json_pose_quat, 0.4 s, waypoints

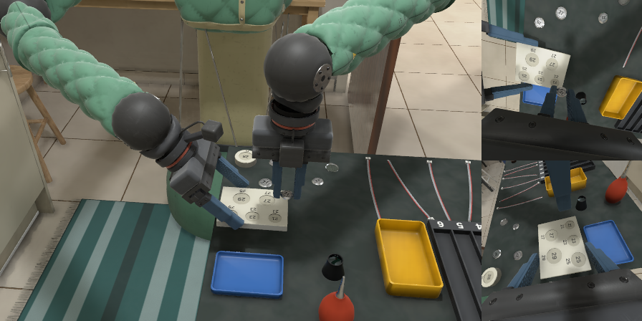R 948 125 65, 1 70 -71, 100 -1 1, 88. L 970 205 117, 0 0 -100, 0 100 0, 20. Camera 1536 180 600, -79 -7 -61, -9 100 0
{"right": {"position": [0.948, 0.125, 0.065], "rotation": [0.267, -0.655, -0.652, -0.272], "gripper": 0.088}, "left": {"position": [0.970, 0.205, 0.117], "rotation": [0.000, 0.000, -1.000, 0.000], "gripper": 0.020}}

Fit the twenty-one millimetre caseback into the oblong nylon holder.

{"right": {"position": [0.947, 0.124, 0.087], "rotation": [0.268, -0.655, -0.652, -0.272], "gripper": 0.060}, "left": {"position": [0.974, 0.190, 0.116], "rotation": [-0.001, -0.001, -1.000, 0.000], "gripper": 0.017}}
